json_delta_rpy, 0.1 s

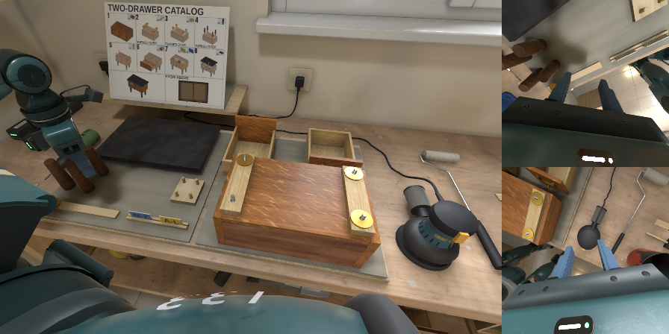R 534 -226 312, 18 24 -95, 79 -61 -1, 44. L 276 537 175, 0 0 -100, -42 -91 0, 52. Base. Head 26 45. Camera 102 36 542, 63 31 -71, 44 -90 0

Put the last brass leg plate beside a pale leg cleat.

{"left": {"position": {"x": -7.2, "y": 13.2, "z": -2.2}, "rotation": {"roll": 0.1, "pitch": 0.2, "yaw": 3.9}}}
